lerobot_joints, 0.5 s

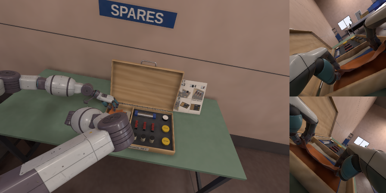R joints 120 23 -127 111 45 -106 146, 700 -141 65, 26 -31 -91, 59 -70 41, 0, tips 21 49 152, 30 68 154, 6 69 153. L joints 97 32 -89 79 102 -22 -30, 862 -42 70, 19 -33 -93, -47 80 -38, 0, tips 19 -49 152, 30 -66 154, 4 -69 153. Torso joints 456. Base. Camera 296 -562 928, 67 31 -67, 52 -84 13
{"right_j1.pos": 120.1, "right_j2.pos": 22.5, "right_j3.pos": -126.6, "right_j4.pos": 110.9, "right_j5.pos": 44.5, "right_j6.pos": -106.3, "right_j7.pos": 146.3, "right_grip.pos": 0, "right_thumb_x.pos": 21.1, "right_thumb_y.pos": 49.0, "right_thumb_z.pos": 152.0, "right_index_x.pos": 30.0, "right_index_y.pos": 68.0, "right_index_z.pos": 154.3, "right_middle_x.pos": 6.3, "right_middle_y.pos": 68.7, "right_middle_z.pos": 153.0, "left_j1.pos": 97.5, "left_j2.pos": 31.8, "left_j3.pos": -89.0, "left_j4.pos": 79.1, "left_j5.pos": 102.2, "left_j6.pos": -22.2, "left_j7.pos": -29.5, "left_grip.pos": 0, "left_thumb_x.pos": 18.9, "left_thumb_y.pos": -49.0, "left_thumb_z.pos": 151.7, "left_index_x.pos": 30.3, "left_index_y.pos": -66.3, "left_index_z.pos": 154.0, "left_middle_x.pos": 4.4, "left_middle_y.pos": -68.7, "left_middle_z.pos": 152.9, "t1.pos": 455.9, "forward.pos": 0.0, "left.pos": 0.0, "turn_left.pos": 0.0}

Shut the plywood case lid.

{"right_j1.pos": 120.1, "right_j2.pos": 22.5, "right_j3.pos": -126.6, "right_j4.pos": 110.8, "right_j5.pos": 44.5, "right_j6.pos": -106.3, "right_j7.pos": 146.2, "right_grip.pos": 21, "right_thumb_x.pos": 21.5, "right_thumb_y.pos": 35.5, "right_thumb_z.pos": 153.3, "right_index_x.pos": 29.9, "right_index_y.pos": 80.6, "right_index_z.pos": 154.6, "right_middle_x.pos": 6.0, "right_middle_y.pos": 81.5, "right_middle_z.pos": 154.4, "left_j1.pos": 97.4, "left_j2.pos": 31.9, "left_j3.pos": -89.0, "left_j4.pos": 79.2, "left_j5.pos": 102.2, "left_j6.pos": -22.1, "left_j7.pos": -29.6, "left_grip.pos": 21, "left_thumb_x.pos": 21.7, "left_thumb_y.pos": -35.3, "left_thumb_z.pos": 153.0, "left_index_x.pos": 29.5, "left_index_y.pos": -80.8, "left_index_z.pos": 154.9, "left_middle_x.pos": 5.7, "left_middle_y.pos": -81.2, "left_middle_z.pos": 154.2, "t1.pos": 455.9, "forward.pos": -0.1, "left.pos": 0.1, "turn_left.pos": 0.0}
